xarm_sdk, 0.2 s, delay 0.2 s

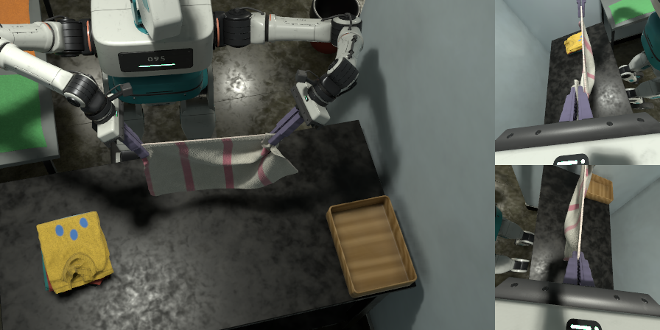R 422 -55 366, 23 47 -85, 97 0 26, 3. L 424 289 382, 26 -63 -73, -96 -14 -22, 5. Base. Camera 1182 7 1882, -41 12 -90, 13 99 7
right.set_servo_cartesian([422.4, -54.9, 366.0, 162.9, -27.3, 97.8])
right.set_gripper_position(20)
left.set_servo_cartesian([423.6, 288.7, 381.7, -163.2, -39.9, -92.6])
left.set_gripper_position(34)
base.move(0.0, 0.0, 0.0)

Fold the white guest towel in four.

right.set_servo_cartesian([421.9, -50.0, 415.4, 159.7, -18.5, 94.8])
right.set_gripper_position(0)
left.set_servo_cartesian([424.4, 286.6, 338.8, -164.8, -45.9, -93.0])
left.set_gripper_position(0)
base.move(-0.1, 0.0, 0.0)
